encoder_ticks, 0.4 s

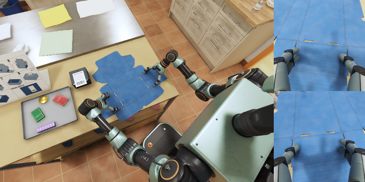R joints 10 9 101 44 -96 23, 502 -152 901, 18 57 -80, 97 -23 5, 108, tips 0 -63 145, 12 61 147, -12 62 146. L joints 27 10 77 47 -102 2, 553 173 902, 1 -59 -81, -100 7 -6, 108, tips 0 63 145, 12 -61 147, -12 -62 147. Torso joints 761. Base. Camera 223 277 1780, 28 -30 -91, -69 -72 2
2162,2156,3198,2553,958,2307,108,0,-63,145,12,61,147,-12,62,146,2353,2164,2927,2578,883,2068,108,0,63,145,12,-61,147,-12,-62,147,761,0,0,2048

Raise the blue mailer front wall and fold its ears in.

2217,2177,3113,2578,941,2225,108,0,-63,146,12,62,146,-12,62,146,2298,2153,2995,2564,912,2124,108,0,63,146,12,-62,147,-12,-62,147,759,0,0,2048
